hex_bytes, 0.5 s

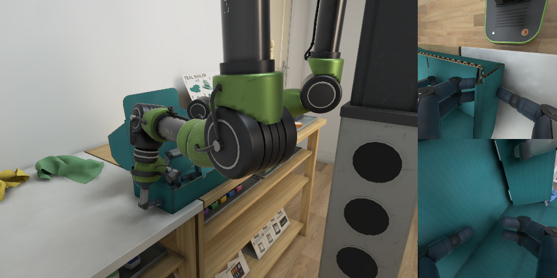R -114 412 829, -61 74 -27, -67 -67 -31, 42, tips 0 -30 129, 12 29 131, -12 29 131. L -121 408 689, 28 90 34, -57 44 -70, 27, tips 0 21 128, 12 -23 131, -12 -23 131. Base. Camera 436, 0 32 95, 100 1 0

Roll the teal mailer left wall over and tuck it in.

8008008008008008008718008008008008008008008008008048207BC7F97FB804CCC80080F8038007FC803800800800800800800
